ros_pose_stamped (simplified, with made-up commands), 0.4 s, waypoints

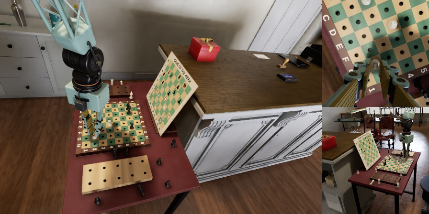R 498 -341 75, 0 0 -100, -49 -87 0, 20. Base. Camera 3 -395 662, 69 -32 -65, -27 -94 19
pose: {position: {x: 0.4977, y: -0.3412, z: 0.0753}, orientation: {x: 0.968, y: -0.253, z: 0.000, w: 0.001}}
gripper: {position: 0.0201}
base: {forward: 0.0000, left: 0.0000, turn_left: 0.000}

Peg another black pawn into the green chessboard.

pose: {position: {x: 0.3580, y: -0.3285, z: 0.0909}, orientation: {x: 0.967, y: -0.252, z: -0.043, w: -0.013}}
gripper: {position: 0.0292}
